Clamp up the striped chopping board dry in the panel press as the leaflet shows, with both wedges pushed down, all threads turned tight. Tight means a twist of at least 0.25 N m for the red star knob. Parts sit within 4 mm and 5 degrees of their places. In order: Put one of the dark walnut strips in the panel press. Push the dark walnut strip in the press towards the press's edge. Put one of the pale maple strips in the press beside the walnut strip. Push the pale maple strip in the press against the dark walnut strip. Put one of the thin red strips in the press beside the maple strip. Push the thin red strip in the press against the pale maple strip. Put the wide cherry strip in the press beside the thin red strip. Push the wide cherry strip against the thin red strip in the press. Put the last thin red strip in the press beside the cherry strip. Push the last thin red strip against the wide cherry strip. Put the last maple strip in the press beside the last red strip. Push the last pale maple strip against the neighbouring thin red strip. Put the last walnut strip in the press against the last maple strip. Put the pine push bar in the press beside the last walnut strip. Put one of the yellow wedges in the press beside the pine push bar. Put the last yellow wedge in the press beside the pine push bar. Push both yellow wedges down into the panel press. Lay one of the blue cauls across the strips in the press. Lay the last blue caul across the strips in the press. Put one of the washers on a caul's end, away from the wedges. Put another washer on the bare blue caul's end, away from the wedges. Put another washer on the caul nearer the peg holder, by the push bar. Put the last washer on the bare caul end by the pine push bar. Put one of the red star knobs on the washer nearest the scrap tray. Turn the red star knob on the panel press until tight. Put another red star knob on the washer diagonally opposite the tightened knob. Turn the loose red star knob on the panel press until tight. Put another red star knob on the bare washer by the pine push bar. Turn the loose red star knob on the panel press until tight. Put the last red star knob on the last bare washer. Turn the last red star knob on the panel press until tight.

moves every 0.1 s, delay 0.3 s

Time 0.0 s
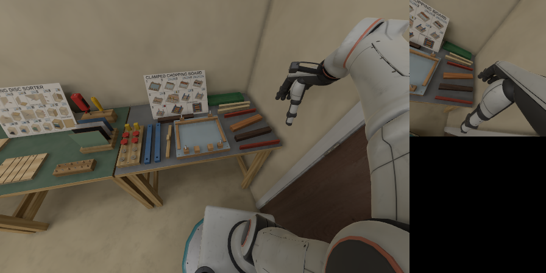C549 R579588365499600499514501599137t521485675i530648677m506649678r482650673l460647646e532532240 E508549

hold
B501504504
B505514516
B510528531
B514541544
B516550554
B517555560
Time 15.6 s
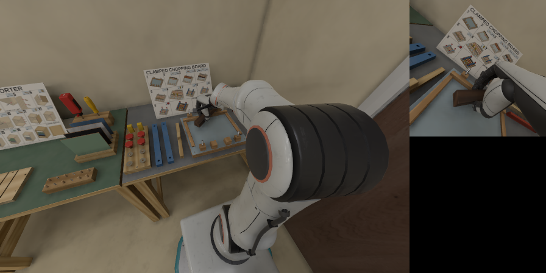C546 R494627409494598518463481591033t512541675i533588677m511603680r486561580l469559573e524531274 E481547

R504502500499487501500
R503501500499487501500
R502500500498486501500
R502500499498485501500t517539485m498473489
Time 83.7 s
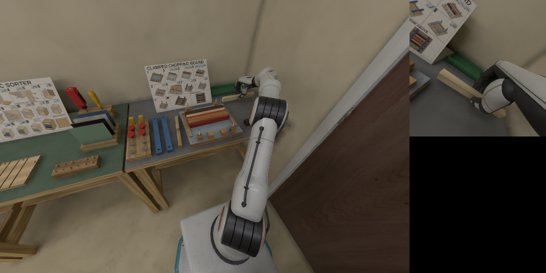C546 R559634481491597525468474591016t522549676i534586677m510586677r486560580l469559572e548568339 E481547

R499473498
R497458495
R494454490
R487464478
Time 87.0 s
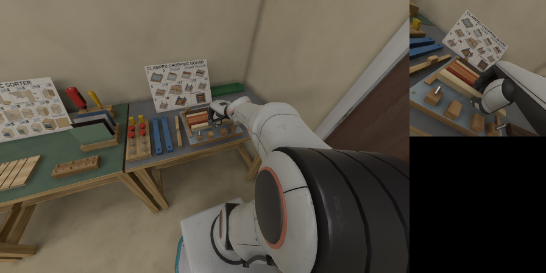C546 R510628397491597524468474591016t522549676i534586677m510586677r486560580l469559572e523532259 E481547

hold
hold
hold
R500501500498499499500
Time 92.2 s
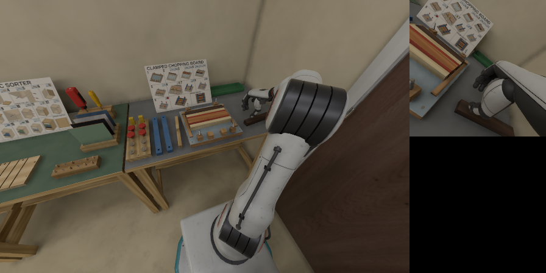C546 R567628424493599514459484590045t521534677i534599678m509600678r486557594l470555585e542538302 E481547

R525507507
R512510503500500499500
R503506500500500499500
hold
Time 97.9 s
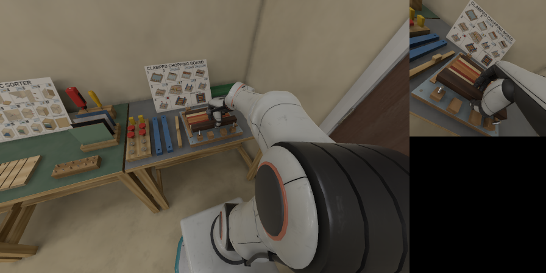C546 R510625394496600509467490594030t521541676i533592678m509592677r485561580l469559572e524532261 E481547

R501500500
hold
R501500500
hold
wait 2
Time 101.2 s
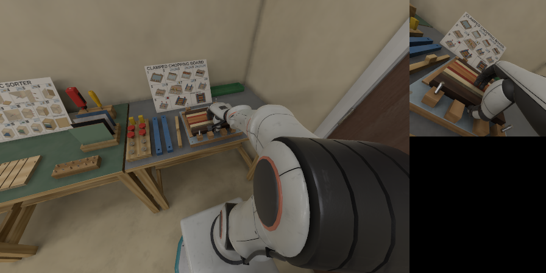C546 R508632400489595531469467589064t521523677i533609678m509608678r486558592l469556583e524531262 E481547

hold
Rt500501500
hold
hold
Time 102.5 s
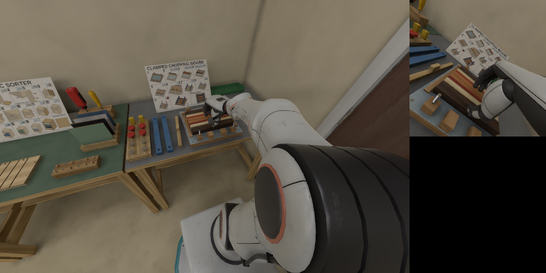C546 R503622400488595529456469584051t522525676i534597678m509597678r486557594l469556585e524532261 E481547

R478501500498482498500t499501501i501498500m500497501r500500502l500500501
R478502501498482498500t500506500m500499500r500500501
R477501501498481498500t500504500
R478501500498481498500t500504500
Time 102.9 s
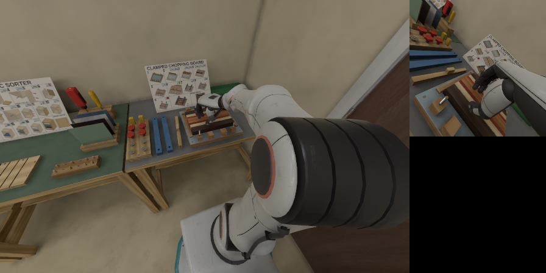C546 R495623400487596523436474572037t522535676i533593678m509593677r486557593l470556584e524531270 E481547

R478501500498482497500t500504499i499498500m500498499r500500499
R478501500498482497500t501518496i498491498m500491497r500501496l500501497
R478501501498482498500t500499500i500501500m501500500r499500500l501500500
R477501501498482498500t500508498i500497499m500497499r500500499l501500499
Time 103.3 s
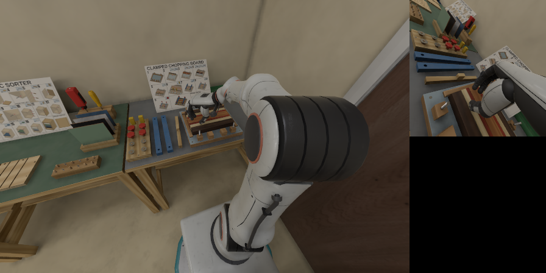C546 R484624399485598516416479549032t522539676i534591678m509591678r486557594l470555585e525531281 E481547

R477501500498482498500t499492502i501505501m500505502r500500502l500499502
R477501500498483498500m500503501l500500501
R478501500497483497500
R478501500497482497500t500498501
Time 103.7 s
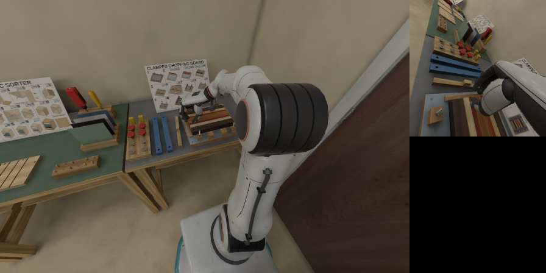C546 R476624399486599511406484529020t522547675i533588677m509587676r486557592l470556584e523533292 E481547

R478501500498482498500
R479501500498484498500
R480501499498485498500
R487506499499490498500
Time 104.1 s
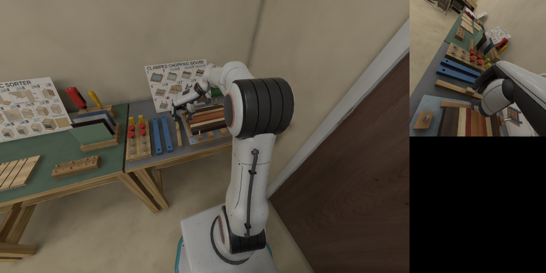C546 R466625399490599504401490503028t521542676i534591678m509591678r486557594l470556585e520537304 E481547

R494510500500495499500
R498507499
R500502499
hold
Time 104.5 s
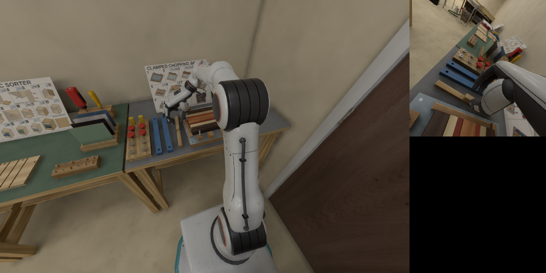C546 R457626399494600499403494478028t521542676i534591678m509591678r486557594l470556585e515542313 E481547

hold
hold
hold
hold
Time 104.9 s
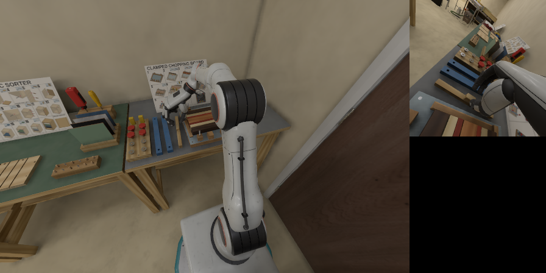C546 R456628399494600499403494476028t521542677i534591678m509591678r486557594l470556585e515543314 E481547

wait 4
R501499499
hold
hold
R500508499
R500516499
R500518500499500501500
R501513500t500503500i500499500m500498500
R501509499t500508500i500493500m500492500
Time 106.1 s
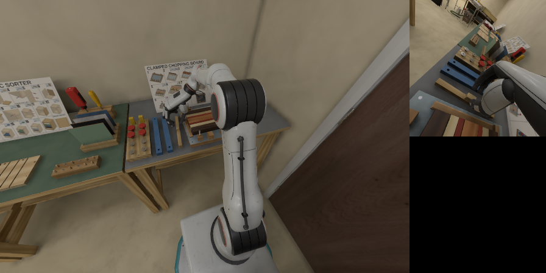C546 R456631399494600499403494477028t521542677i534591678m509591678r486557594l470556585e515543314 E481547

R500504499t500501500i500499500m499500500
Rt501510497i499496499m499496498r500500498l500500498
Rt502523493i498490497m499490496r500500496l501500496
R501499499t504537486i497482495m499482493r500500496
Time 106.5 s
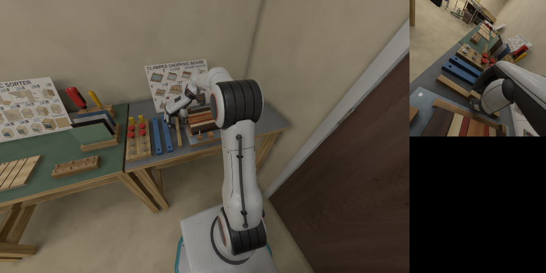C546 R456636399493600498403492477019t521546677i534587678m509586678r486557594l470556585e514544317 E481547

Rt504535485i498482493m499482492r500500496l501501496
R501497499t504535485i498482493r500500496l501501496
R501488499i498482493m500482492r500501496
R501475499r500501496l500501497
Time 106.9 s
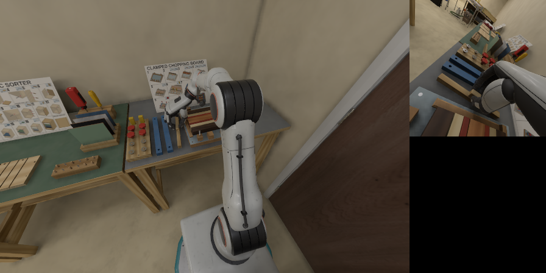C546 R456637399493600499403492477012t522552675i533586678m508585677r486557590l470556581e514544317 E481547

R503461499500502500500r500501496l500501497
R507456498500505499500
R515465497500511500500r499501496l500501497
R522482495500515500500
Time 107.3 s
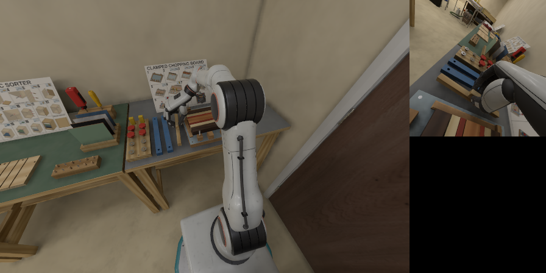C546 R457630399492600499403492477012t522552675i534585677m509585677r486558585l470557577e515543315 E481547

R525493495500518500500
R524495496500518500500r500502498l500501499
R524496496500518500500
R524496496500518500500
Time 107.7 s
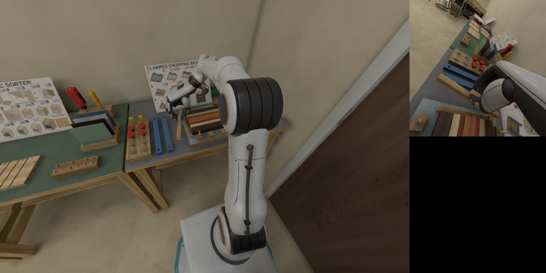C546 R463618398493600500400493495012t522552675i534585677m509585677r486559581l469559573e518538306 E481547

R525496495500518500500
R524496495501518500500
R525495495501518500500
R524495495501518500500
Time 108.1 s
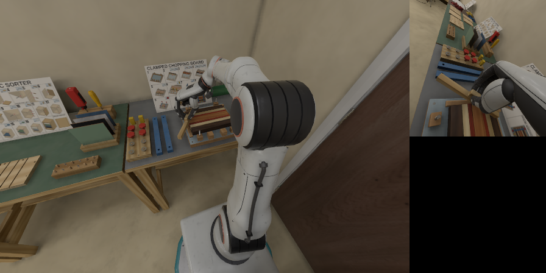C546 R472616397493600501402493520012t522552675i534585677m509585677r486560579l469559573e522534294 E481547

R524496496500518499500
R524496496500518499500
R524495496500518499500
R524495495500518500500
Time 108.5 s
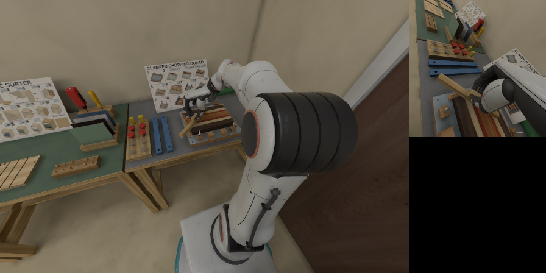C546 R484615395492600504413492549012t522552675i534585677m509585677r486560579l469560573e524532282 E481547

R524496495501518499500
R523496496501518499500
R523495496500517499500
R524496496500517499500
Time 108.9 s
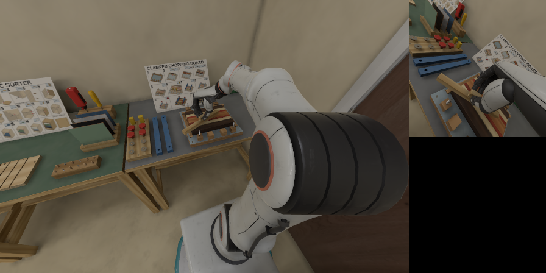C546 R495613394494600505430492571012t522552675i534585677m509585677r486560579l469560573e524531271 E481547

R523496496500517499500
R521498496500517499500
R517506497500513499500
R511515498500508499500
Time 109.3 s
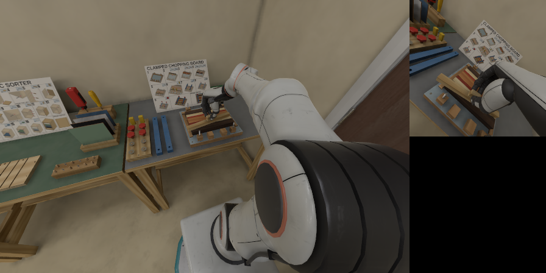C546 R505612392495600507451492587012t522552675i534585677m509585677r486560579l469560573e524532262 E481547

R505520500500504499500
R501519500
R500511500
R500503499
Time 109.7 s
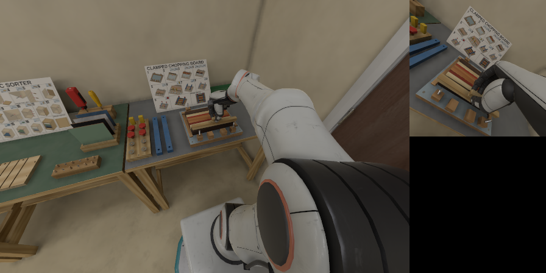C546 R511616391496600507467492594012t522552675i534585677m509585677r486560579l469560573e523532257 E481547

hold
hold
hold
hold
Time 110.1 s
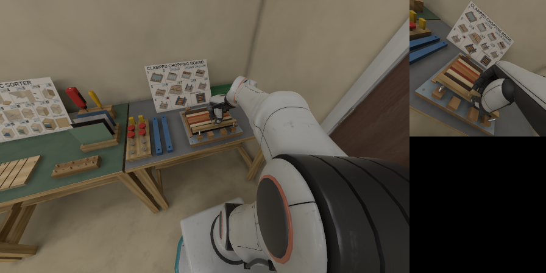C546 R511620391497600507467492594012t522552675i534585677m509585677r486560579l469560573e524532258 E481547

hold
R500500501
hold
hold
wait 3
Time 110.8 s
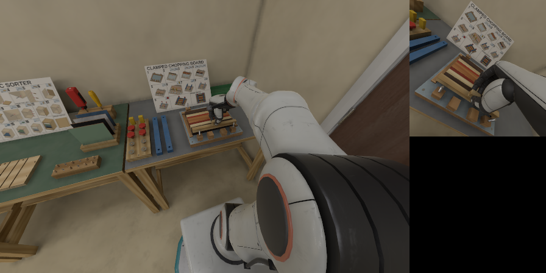C546 R511620392497600507467492594012t522552675i534585677m509585677r486560579l469560573e524532258 E481547

hold
R501505498500499499500
R502510497500499498500
R501514498
R500514500
R500513501
R500511501501500500500
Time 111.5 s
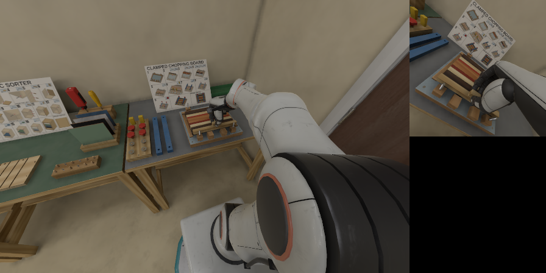C546 R512623391499600507466493594012t522552675i534585677m509585677r486560579l469560573e524532258 E481547

R500508502502500501500
R500504502
R500501501
R500499500501501500500
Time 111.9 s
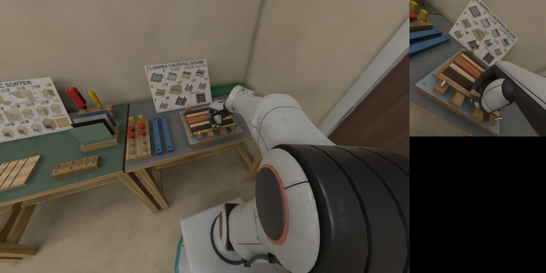C546 R511629392499600508466492594012t523552675i534585677m509585677r486560579l469560573e524532260 E481547

hold
R500500500
R500500500
hold
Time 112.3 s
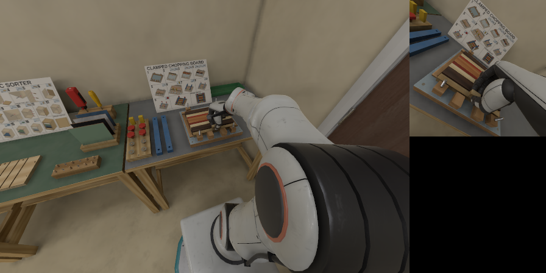C546 R511630392498600509466491594012t522552675i534585677m509585677r486560579l469560573e524532261 E481547

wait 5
R500500501
hold
hold
hold
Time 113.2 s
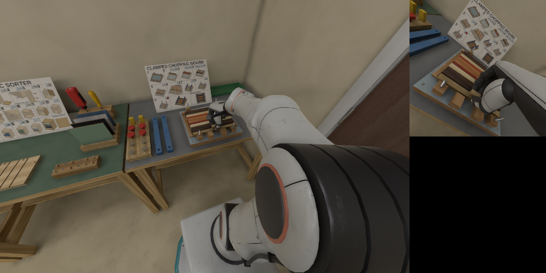C546 R511630392498600510467490594012t522552675i534585677m509585677r486560579l469560573e524532261 E481547

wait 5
R499499500
hold
hold
hold
hold
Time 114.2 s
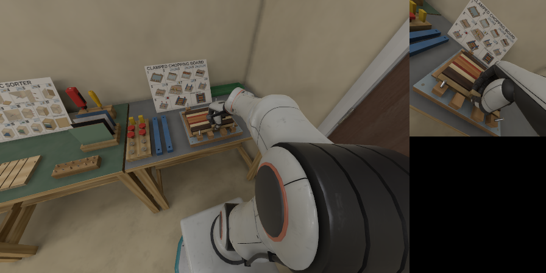C546 R511629392498600509467491594012t522552675i534585677m509585677r486560579l469560573e524532261 E481547

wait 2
R501500500t502518494i498491498m499490496
Rt501500500i500499500m500499500
Rt500499500i500501500m500501500
R500500500t500499500i500502500m500502500
Rt500499499i500502499m500502499
Rt500498500i500503500m500502500
Rt499493500i500505500m500504500r500500504l501497503
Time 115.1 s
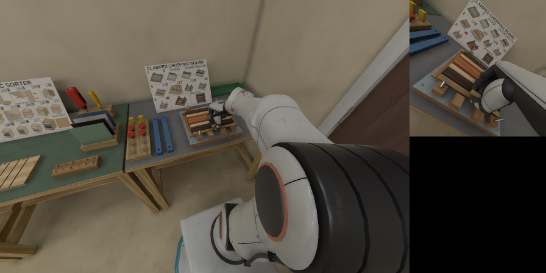C546 R511629393498600510467490594014t523550676i534585678m509585678r486560579l469560573e524532261 E481547

Rt499493501r500498505l500498504
Ri500502501r500496506l501497508
Rr500498507l500500505
R500495500l501500503
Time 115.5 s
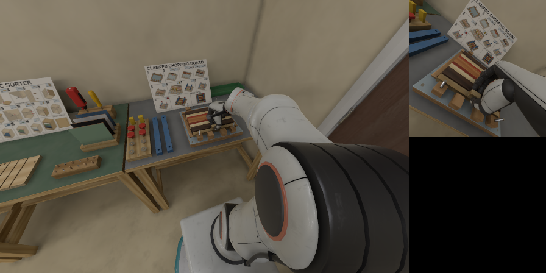C546 R511630393498600510467490594021t522547676i534590677m509589677r486560580l469559573e524532261 E481547

R500487499r500500506l501500502
R500481499r500500503l501500502
R500482500r500500503l500500502
R501487500r500500502l500500502
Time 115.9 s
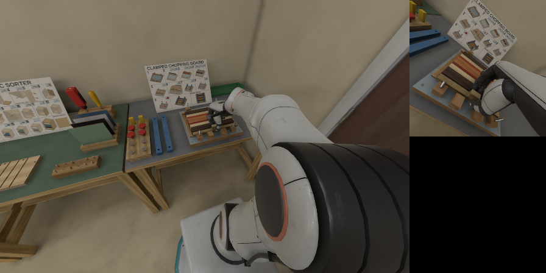C546 R511629393498600510467490594029t521542676i534592678m509591677r486557589l469557580e524532261 E481547

hold
Rl501499502
R500500500
hold
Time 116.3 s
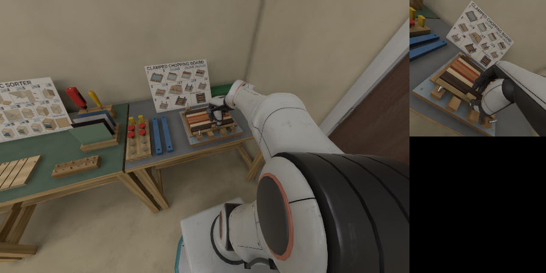C546 R511622393498600510467490594029t521541676i534592678m509591677r486557593l469557583e524532258 E481547

Rt500498501i500503501
Rt499487503i498517503m499491494
Rt499467503i497537503m498474468
Rt501457500i493543499m499471445
Rt501458496i490538495m501483441
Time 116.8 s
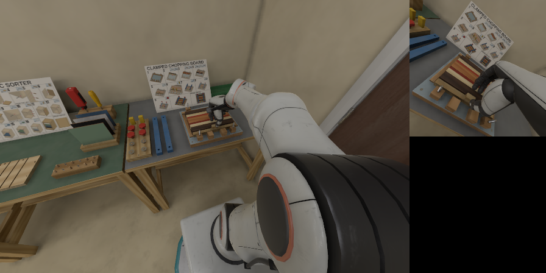C546 R511622393498600510467490594030t521541677i534592679m509591677r486557594l470556584e524532258 E481547

Rt501473495m501495466
Ri495510497m501499487
Rm500501494
hold
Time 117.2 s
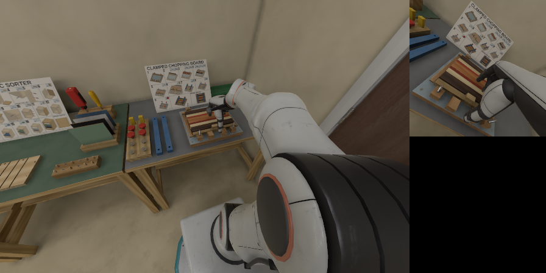C546 R511622393498600510467490594081t521498678i527639679m508561622r486557594l470556584e524532258 E481547

R500499500
R499491500
R496482500t500507502i500498501
R481484503499501500500t500513502i500493502
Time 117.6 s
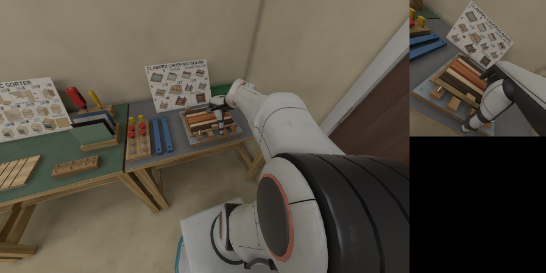C546 R511622393498600510467490594099t522485675i522649676m509561607r486557594l470556584e524532258 E481547

R463493508t500517501i499489501
R452500510499500500500i499489501
R448501510499499500500t500510500i500488500
R449502509t500511500i500488500
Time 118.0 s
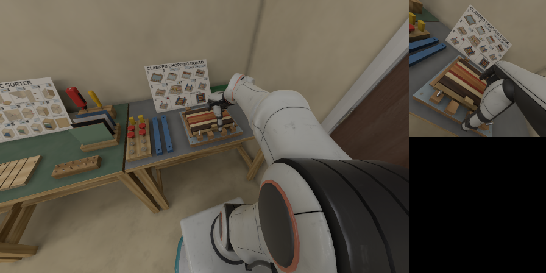C546 R509617393498600510467490594096t521488676i522647677m508562606r486557594l470556584e524532257 E481547

R448503510499500501500t500515500i500488500
R448503510t500512500i500488500
R448502510499500501500t500510500i500488500
R448502509t500509500i500488500
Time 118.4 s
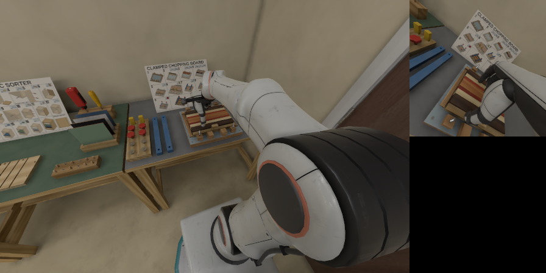C546 R487617397500600507467493594068t522507677i522629678m508562606r486557594l470556584e526531266 E481547

R449502509t500509500i500488500
R450503509500499501500t500509500i500488500
R449502509499499501500t500509500i500488500
R449502510499500501500t500509500i500488500
